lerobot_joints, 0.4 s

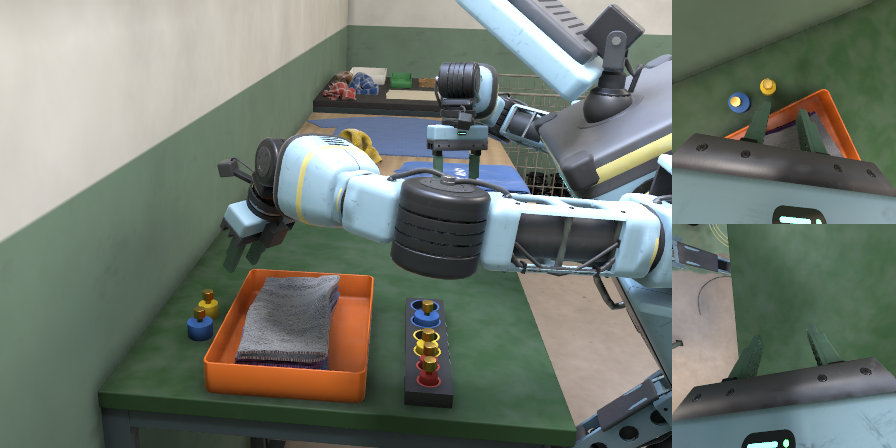R joints 115 64 -57 135 112 -104 145, 345 -246 156, -4 14 -99, 94 34 1, 61. L joints 130 28 -95 79 -92 61 19, 686 104 110, 41 -28 -87, -56 -83 0, 37. Torso joints 336. Base. Camera 395 1073 530, 13 -93 -33, -99 -15 2
{"right_j1.pos": 115.2, "right_j2.pos": 63.8, "right_j3.pos": -57.1, "right_j4.pos": 135.0, "right_j5.pos": 112.3, "right_j6.pos": -103.8, "right_j7.pos": 145.2, "right_grip.pos": 55, "left_j1.pos": 129.9, "left_j2.pos": 27.9, "left_j3.pos": -95.4, "left_j4.pos": 78.8, "left_j5.pos": -91.9, "left_j6.pos": 61.1, "left_j7.pos": 18.7, "left_grip.pos": 33, "t1.pos": 336.0, "forward.pos": 0.0, "left.pos": 0.0, "turn_left.pos": 0.0}

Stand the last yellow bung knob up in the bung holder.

{"right_j1.pos": 115.2, "right_j2.pos": 63.8, "right_j3.pos": -57.1, "right_j4.pos": 135.1, "right_j5.pos": 112.4, "right_j6.pos": -103.8, "right_j7.pos": 145.2, "right_grip.pos": 55, "left_j1.pos": 127.2, "left_j2.pos": 20.1, "left_j3.pos": -96.4, "left_j4.pos": 63.8, "left_j5.pos": -94.2, "left_j6.pos": 60.1, "left_j7.pos": 21.4, "left_grip.pos": 33, "t1.pos": 336.0, "forward.pos": 0.0, "left.pos": -0.2, "turn_left.pos": 0.0}
